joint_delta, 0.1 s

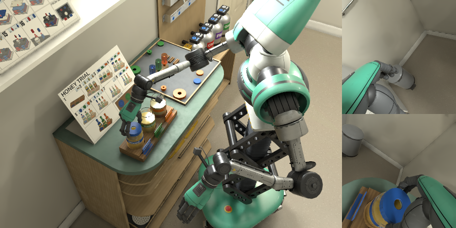R joints 56 8 -49 71 -133 67 172, 578 56 940, 1 0 -100, 64 77 1, 69, tips 15 6 124, 25 90 125, 6 89 125, -10 41 56, -22 42 51. L joints -24 40 34 133 29 -87 38, 350 455 969, -1 1 -100, -82 -57 0, 96, tips 15 12 123, 21 -106 124, 4 -106 125, -12 -107 122, -28 -104 102. Torso joints 319. Base. Camera 448 1001 2083, -3 -67 -74, -100 5 -1

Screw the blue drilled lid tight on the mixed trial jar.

R499501500501500499500503t500498500i499502500m500502500r500500500l501499501 B500500500
